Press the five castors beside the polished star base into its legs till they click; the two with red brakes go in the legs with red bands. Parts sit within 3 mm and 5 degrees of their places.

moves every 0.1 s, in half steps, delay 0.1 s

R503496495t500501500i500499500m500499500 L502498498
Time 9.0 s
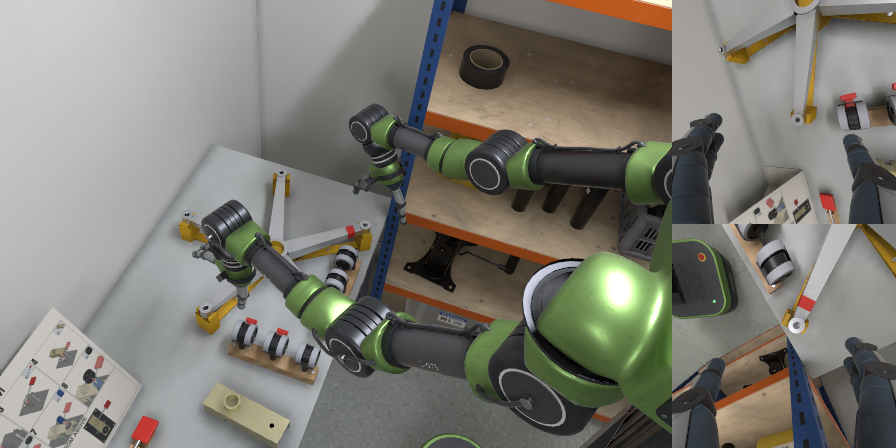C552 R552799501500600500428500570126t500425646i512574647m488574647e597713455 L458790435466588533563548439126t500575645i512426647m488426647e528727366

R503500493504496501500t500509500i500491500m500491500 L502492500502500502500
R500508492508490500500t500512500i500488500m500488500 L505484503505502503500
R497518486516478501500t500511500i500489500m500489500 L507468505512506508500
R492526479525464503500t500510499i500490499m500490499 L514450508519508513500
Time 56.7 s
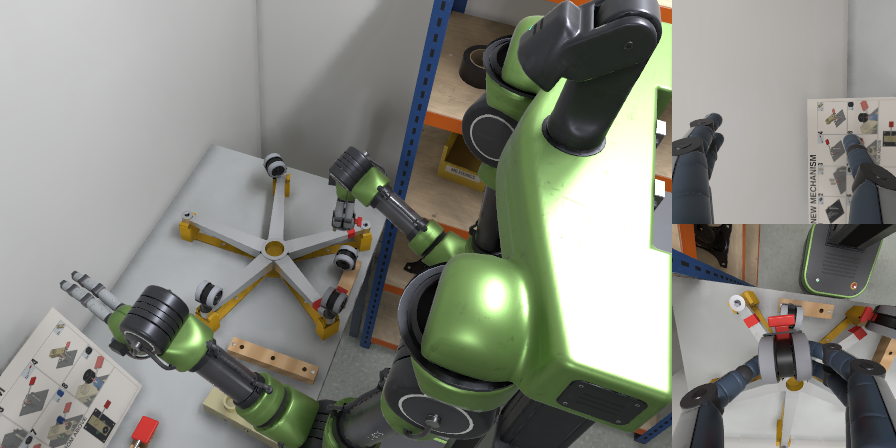C552 R530793488498600497480496402040t500473644i512530647m488530646e590751415 L414738382427543553535590475126t500575645i512426647m488426647e515747331

R521526522502514498500t500531487i500470489
R506524511
R501522506
hold
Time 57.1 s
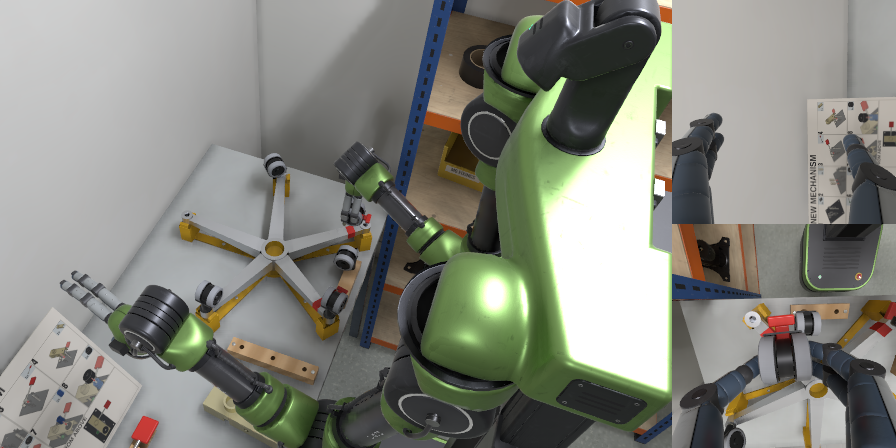C552 R534797492499600497472497404040t500473644i512530647m488530646e589751415 L414738382427543553535590475126t500575645i512426647m488426647e515747331

hold
R502502500
hold
hold
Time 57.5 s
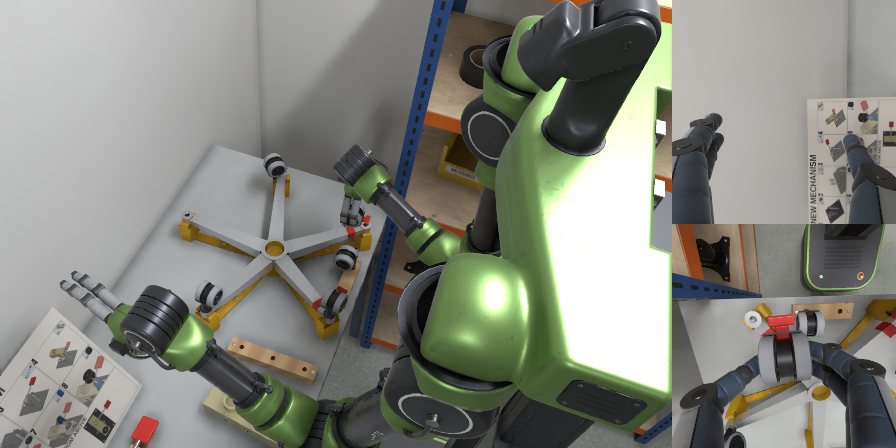C552 R533798493499600497472497404040t500473644i512530647m488530646e589751415 L414738382427543553535590475126t500575645i512426647m488426647e515747331

hold
R518502507
R536506517
R556510528
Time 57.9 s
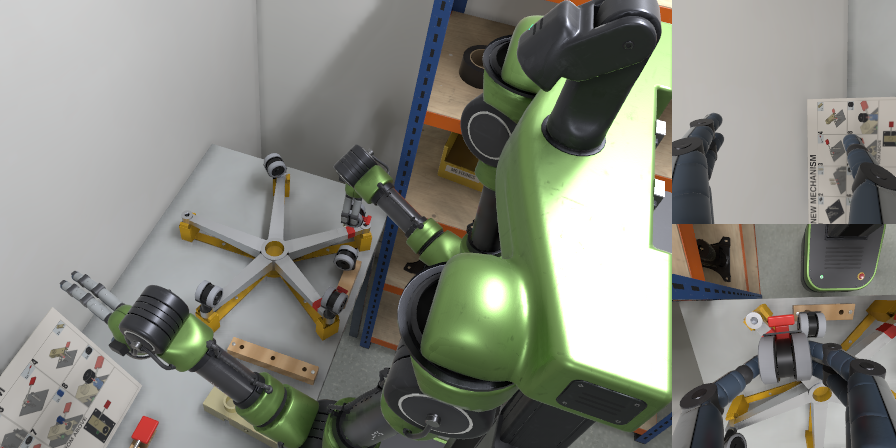C552 R536799494499600497472497404040t500473644i512530647m488530646e589751415 L414738382427543553535590475126t500575645i512426647m488426647e515747331

R568514536502500500500
R566516534
R557518530
R538518519
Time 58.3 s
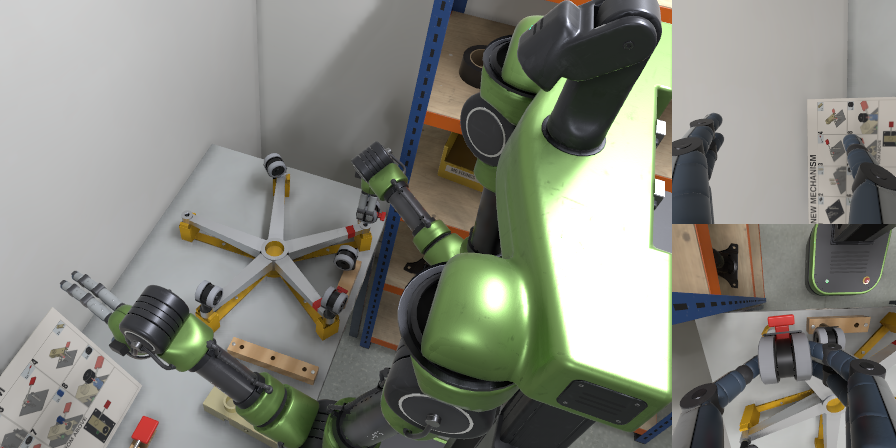C552 R546802500499600498472497404040t500473644i512530647m488530646e588751412 L414738382427543553535590475126t500575645i512426647m488426647e515747331

R525520512
R511522504
R506524501
R504526499
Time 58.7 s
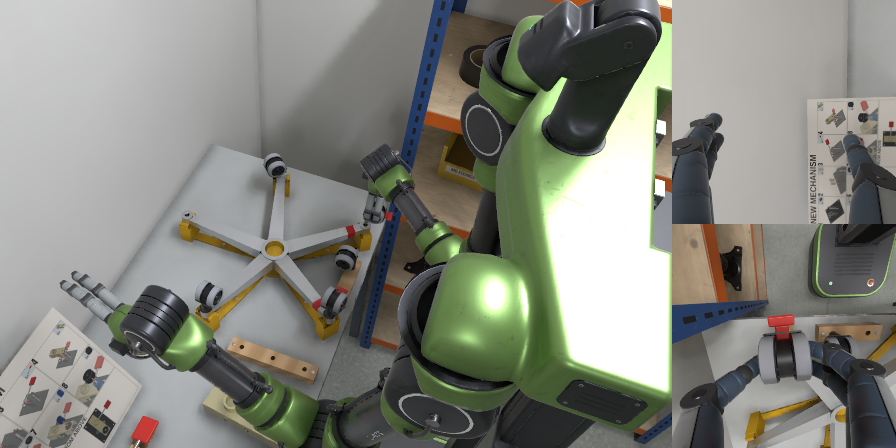C552 R549806502499600498472498404040t500473644i512530647m488530646e588750411 L414738382427543553535590475126t500575645i512426647m488426647e515747331

R502524500
R502516498
hold
hold
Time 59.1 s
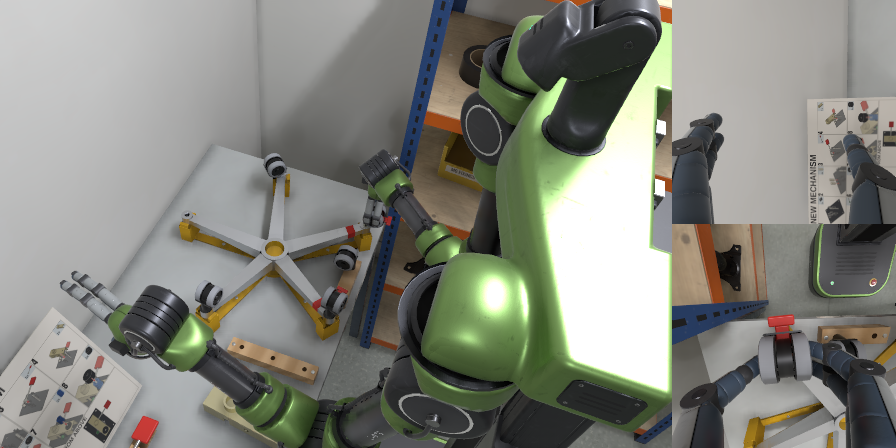C552 R549810502499600498472498404040t500473644i512530647m488530646e588750411 L414738382427543553535590475126t500575645i512426647m488426647e515747331

Rt500531488
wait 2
R502508500
R502518500
R502526500
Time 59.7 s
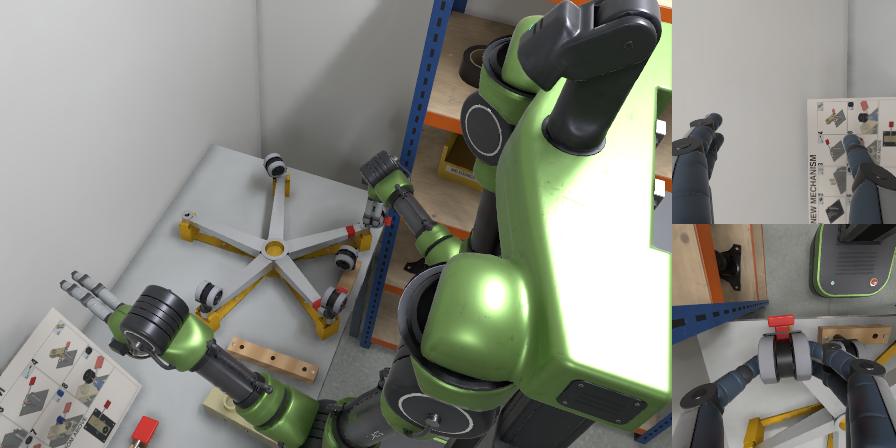C552 R549810502499600498472498404040t500472644i512530647m488530646e588750411 L414738382427543553535590475126t500575645i512426647m488426647e515747331

R502528498
R502528498
R502536498
R502536498t500533486i500472491m500472492
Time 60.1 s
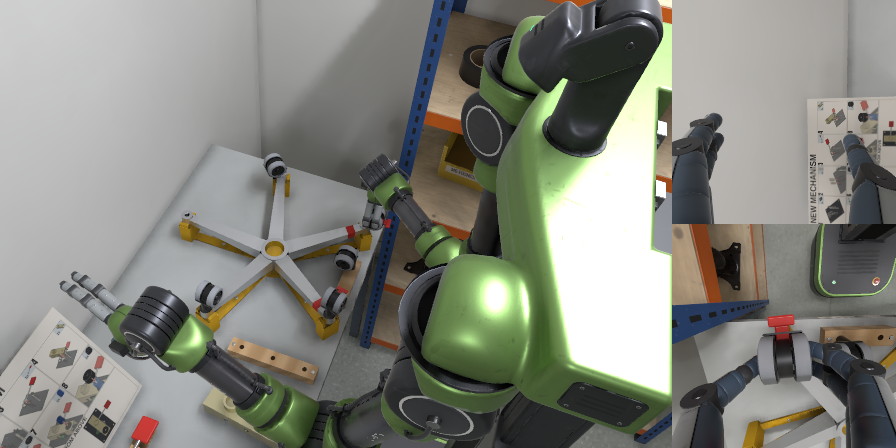C552 R549813502499600499472499404040t500472644i512529646m488530646e588750412 L415738381427543553535590475126t500575645i512426647m488426647e515747331

R504532497
R504520497
R504508497
R504498497
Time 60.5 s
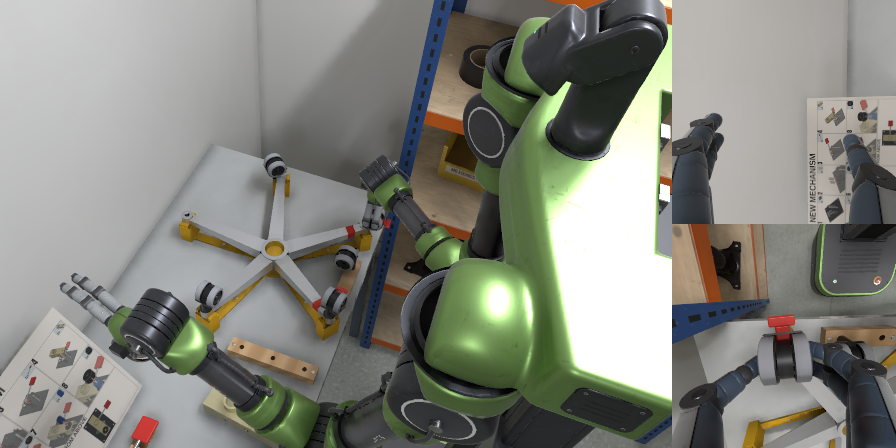C552 R549813502499600499472499404040t500473644i512530646m488530646e588751411 L415738381427543553535590475126t500575645i512426647m488426647e515747331

R504490497
R504490497
hold
hold
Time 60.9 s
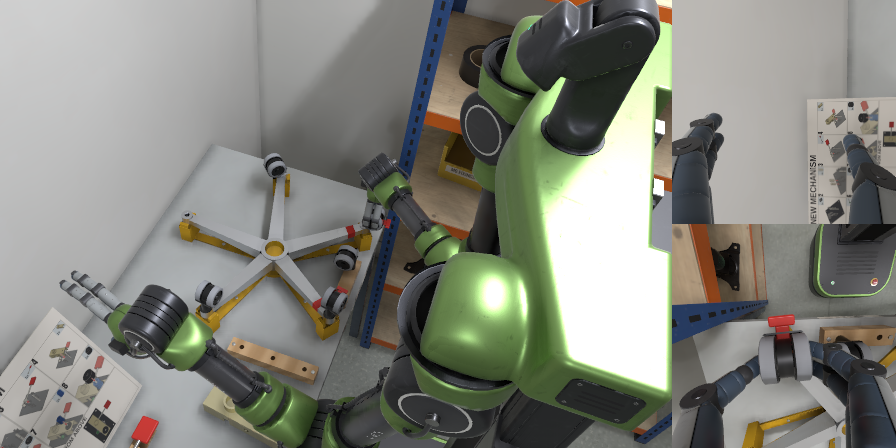C552 R549812502499600498472497404040t500473644i512530647m488530647e588751411 L414738382427543553535590475126t500575645i512426647m488426647e515748331

hold
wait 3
R502496500t500517494i500485496m500485496
R502498500t500499500i500499500m500499500
Rt500498500i500501500m500501500
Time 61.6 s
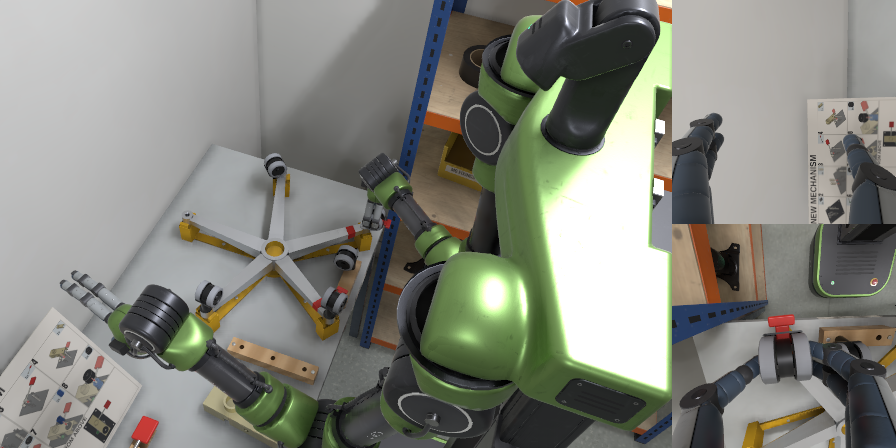C552 R549812502499600498472497404041t500472644i512530647m488531647e588750411 L414738382427543553535590475126t500575645i512426647m488426647e515747331

R502496500t500498500i500502500m500502500
R502476500t500497500i500503500m500503500
R499454496t500497500i500503500m500503500
R488428480500502500500
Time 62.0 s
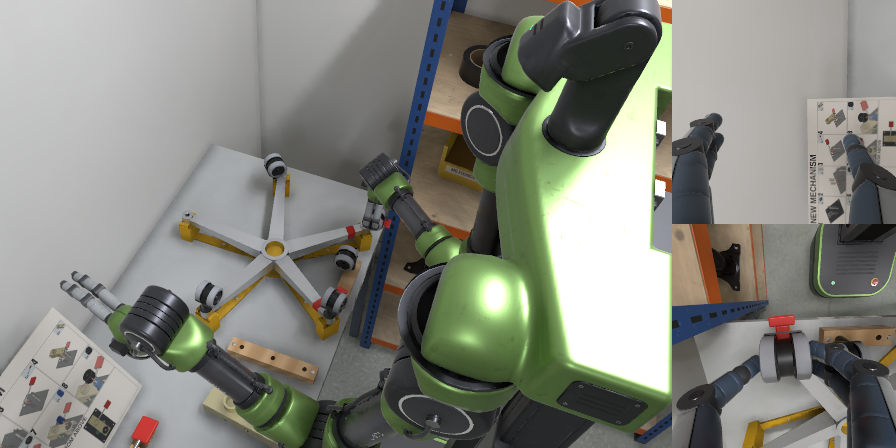C552 R549810502499600498472498404048t500469644i512534647m488534647e588750411 L414738382427543553535590475126t500575645i512426647m488426647e515747331

R474420460500504498500
R452436432499506496500t500498501
R436466409499510494500t500497501
R430498401499510494500
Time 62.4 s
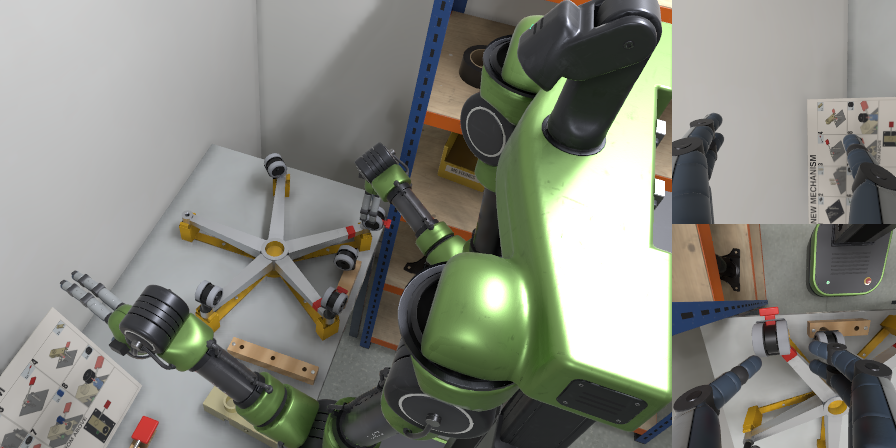C552 R544798494500600499469499405052t500466645i512535647m488535647e592750411 L414738382427543553535590475126t500575645i512426647m488426647e515747331

R436520409499510496500
R453544434500508498500
R472564459
R488570480
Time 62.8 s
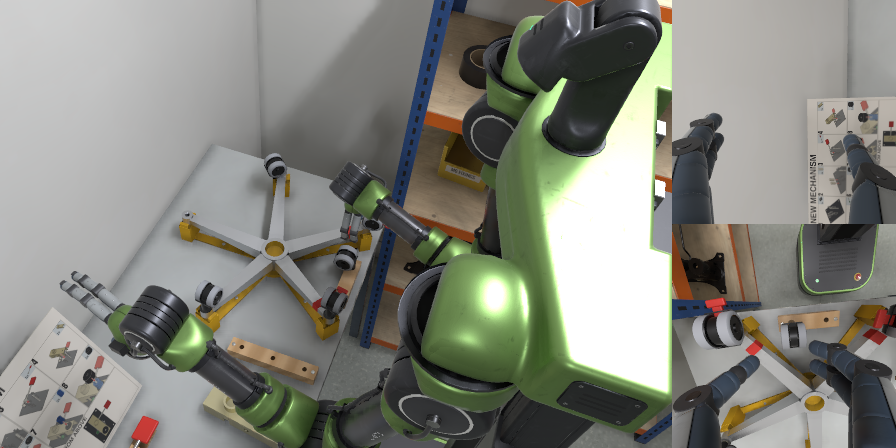C552 R533802480503600499464500407053t500465645i512535647m488535647e595750414 L414738382427543553535590475126t500575645i512426647m488426647e515747331

R496564491
R501544496
R502522498500500500500
hold
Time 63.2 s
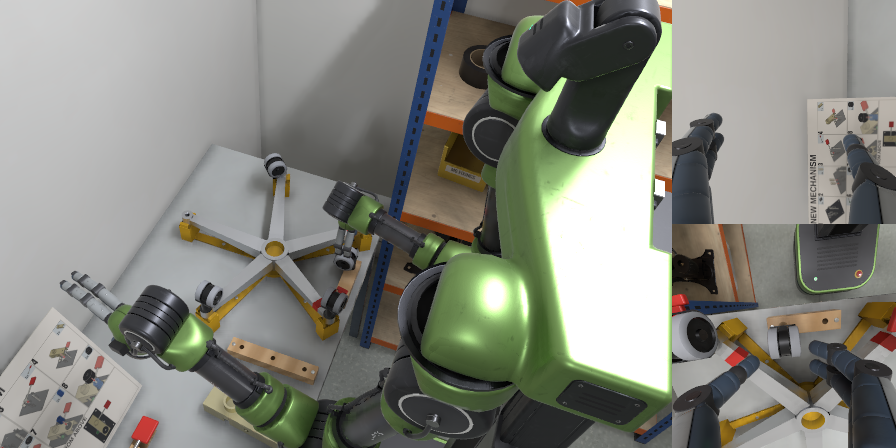C552 R532812479503600498463500407054t500465645i512535647m488535647e595750414 L414738382427543553535590475126t500575645i512426647m488426647e515747331

hold
hold
R502518500500498500500
R502536500500496500500
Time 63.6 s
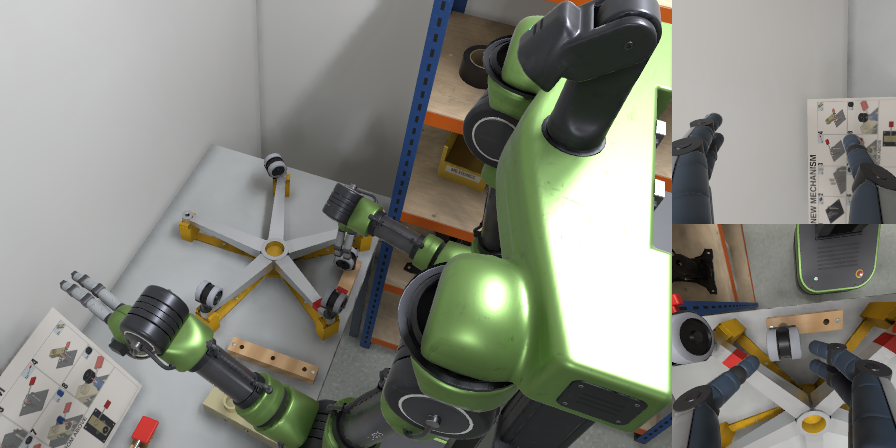C552 R532813479503600499464500407054t500465645i512535647m488535647e595750414 L414738382427543553535590475126t500575645i512426647m488426647e515747331

R504550499500496500500
R502554500
R502554498
R502550498
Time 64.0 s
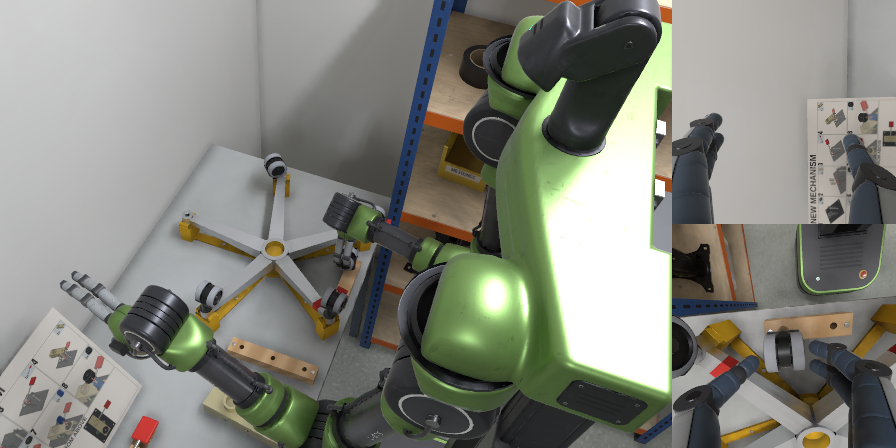C552 R532822479504600498465500406054t500465645i512535647m488535647e594750415 L414738382427543553535590475126t500575645i512426647m488426647e515747331

R502534498
hold
R502504500
Rt500504501i500495500m500495500
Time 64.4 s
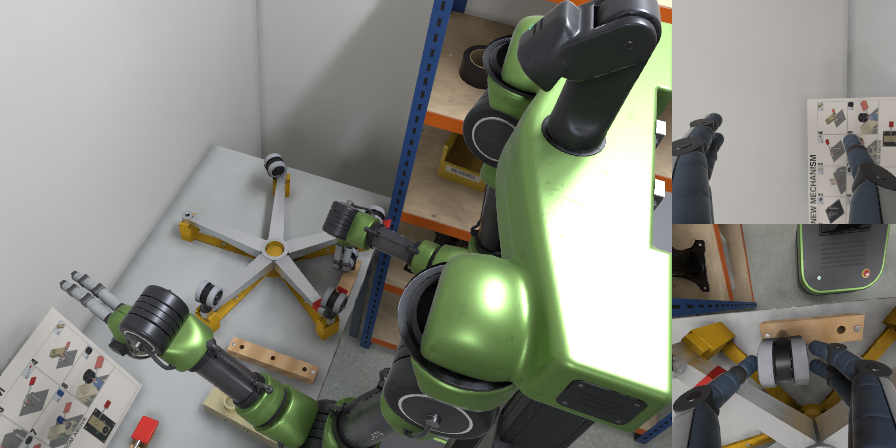C552 R532827478503600499465500406054t500465645i512535647m488535647e593750415 L414738382427543553535590475126t500575645i512426647m488426647e515747331

hold
Rt500505501i500494500m500495500
Rt500505500i500494500m500494500
Rt500501500i500494500m500494500
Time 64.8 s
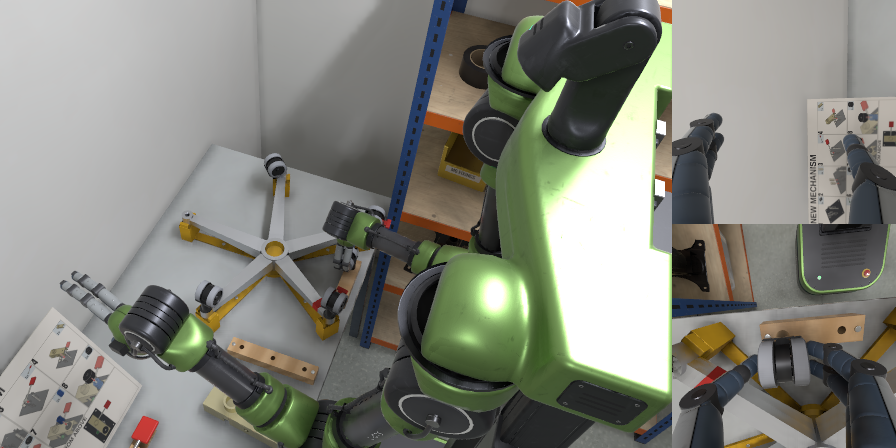C552 R532827479503600499465500406045t500469646i512530647m488530647e594750415 L414738382427543553535590475126t500575645i512426647m488426647e515747331

Rt500507498i500495499m500495499
Rt500521493i500485496m500486496
Rt500534486i500476492m500477492
Rt500536484i500472490m500473490
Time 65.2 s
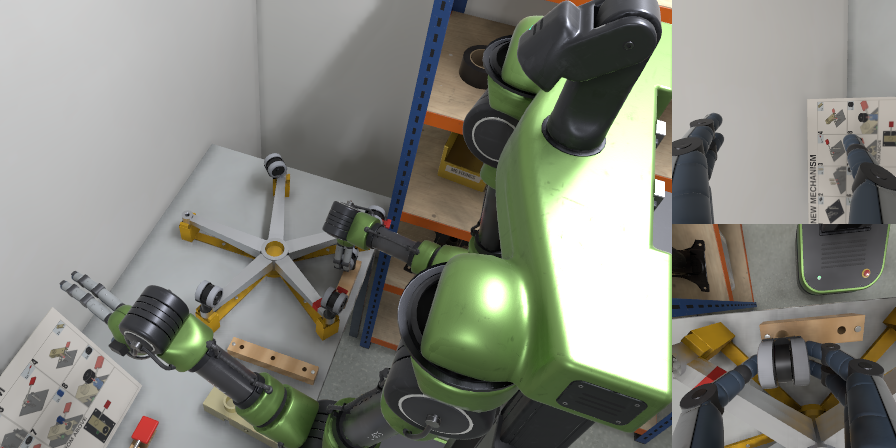C552 R532827478503600499465500406041t500471645i512529647m488529647e594750415 L414738382427543553535590475126t500575645i512426647m488426647e515747331

Rm500472490
Ri500471489
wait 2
R500476500
R500454500
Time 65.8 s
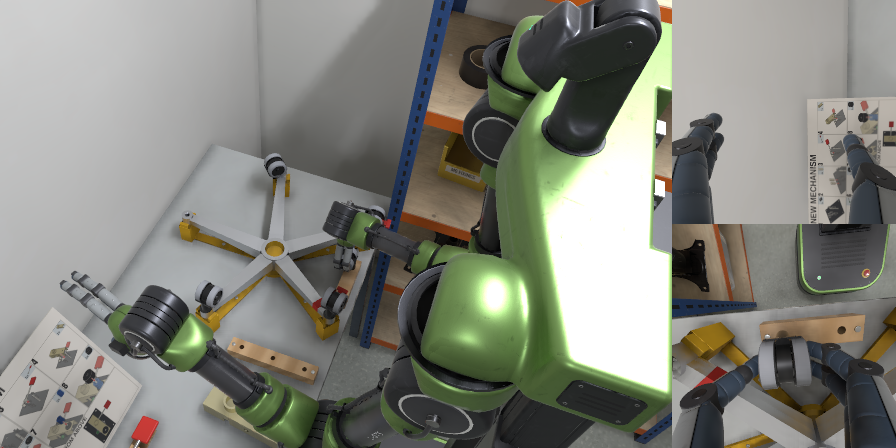C552 R532826479503600498465500406040t500472644i512529647m488529647e594750415 L414738382427543553535590475126t500575645i512426647m488426647e515747331

R500426500
R502406500
R502386500
R498372500500498500500
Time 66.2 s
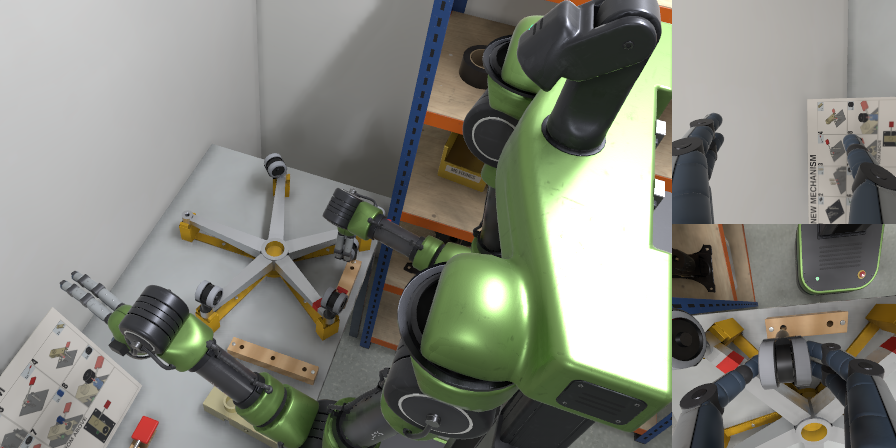C552 R532812479503600499465500406040t500472644i512529647m488529647e595750414 L414738382427543553535590475126t500575645i512426647m488426647e515747331

R478372502500492500500
R452382505498482500500
R419408512498472500500
R391434515498464500500
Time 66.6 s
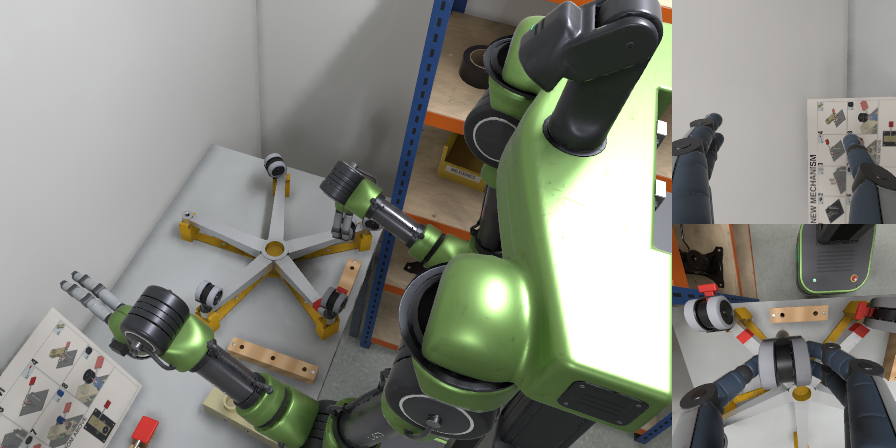C552 R525791480503600499474499404040t500472644i512529647m488529647e590751418 L414738382427543553535590475126t500575645i512426647m488426647e515747331

R375452518498458500500t500533486m500471489
R369460517498456502500
R369460517498456502500
R369460517498456502500
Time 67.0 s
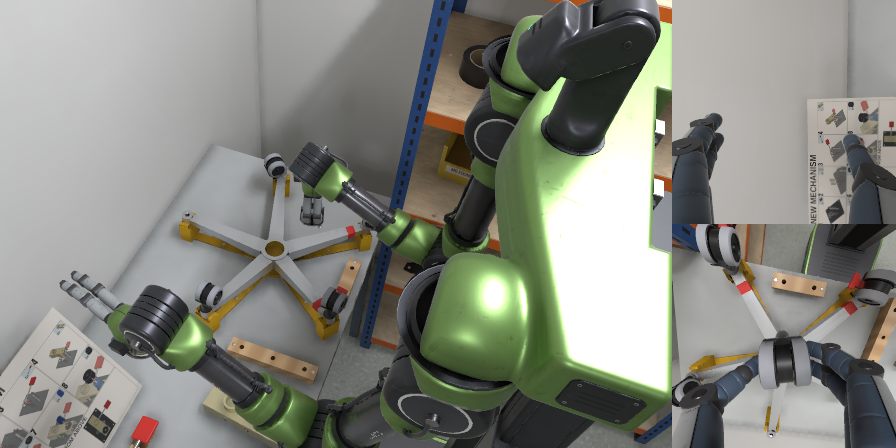C552 R503784483503600498499498400040t500472644i512529647m488529647e575752427 L414738382427543553535590475126t500575645i512426647m488426647e515747331

R369460517498456502500
R369460519498454502500
R369460517499454504500
R367458520499456504500
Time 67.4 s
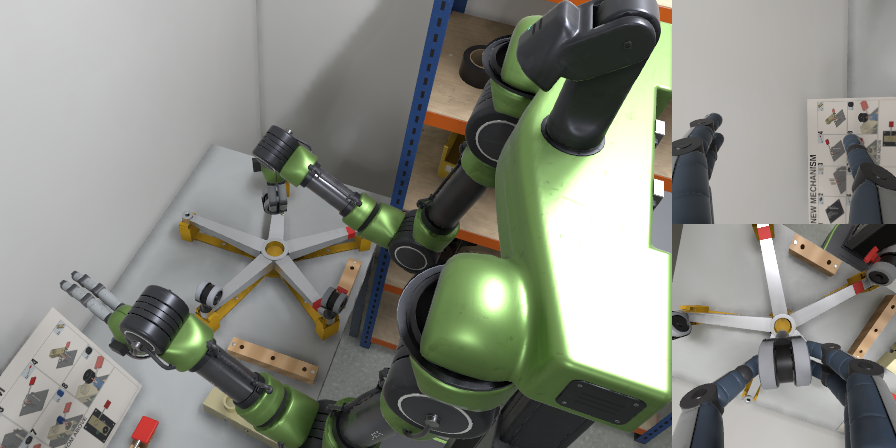C552 R480778486503600498525497403040t500472644i512529647m488529647e557748435 L414738382427543553535590475126t500575645i512426647m488426647e515747331

R369460517499456504500
R369458517501456504500
R369460517501456504500
R369460519499456504500
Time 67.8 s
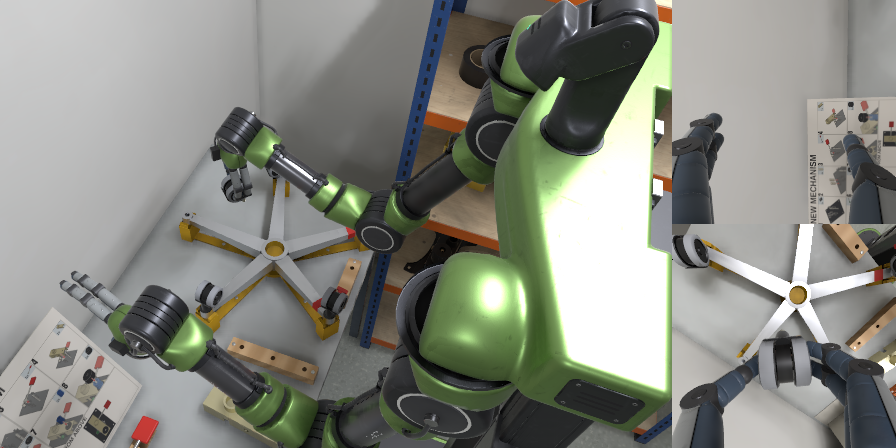C552 R457771490503600498550497413040t500472644i512529647m488529647e540741442 L414738382427543553535590475126t500575645i512426647m488426647e515747331

R373460518498458502500
R383462516499460504500
R403468513501466504500
R425476510501474504500
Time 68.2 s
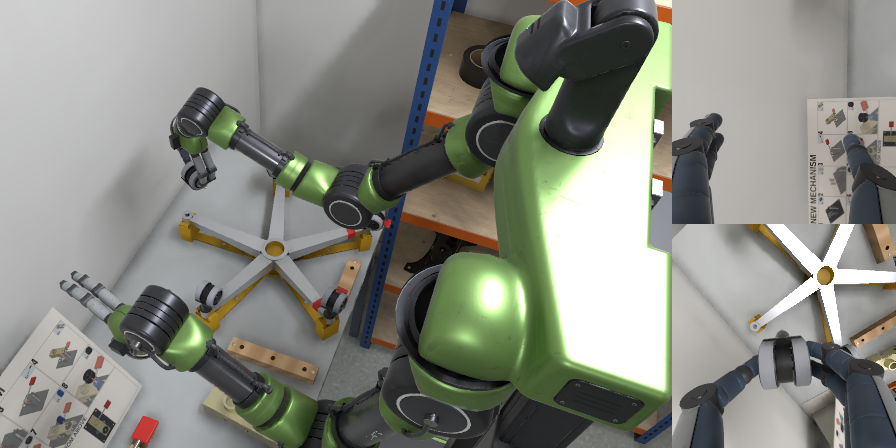C552 R436765493502600498569497428040t500472644i512529647m488529647e524729448 L414738382427543553535590475126t500575645i512426647m488426647e515747331

R456484506500484502500
hold
hold
hold
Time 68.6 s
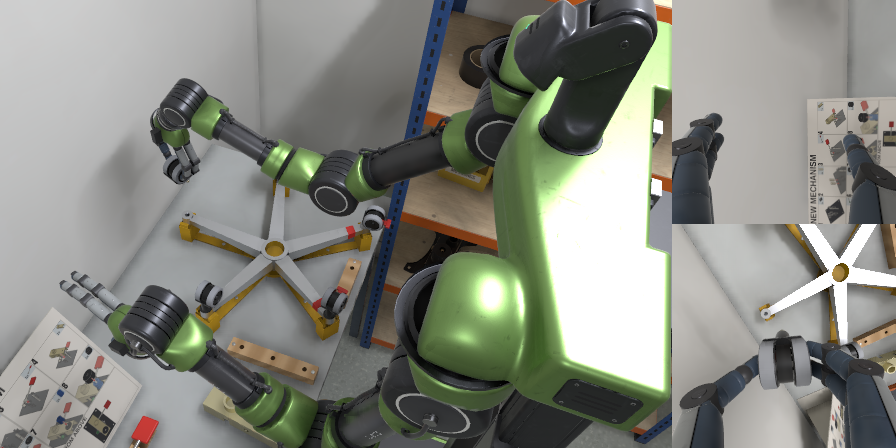C552 R430764494502600498574497433040t500472644i512529647m488529647e520725450 L414738382427543553535590475126t500575645i512426647m488426647e515748331

hold
hold
R502500498 L502502500
R502510498e496510501 L502512500e496512501
R502524498e496524501 L504526497e496528501
